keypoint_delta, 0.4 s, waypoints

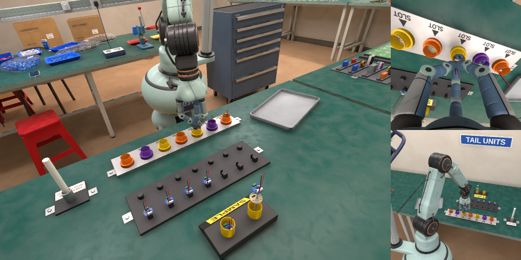R -32 374 577, 4 100 -3, 95 -3 31, 1, tips 0 -8 146, 8 4 147, -7 4 147. Base. Camera 439, -5 57 82, 100 9 0

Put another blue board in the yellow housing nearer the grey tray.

R501504500504499501496499498t500501500i498499499m502499499 B500500500
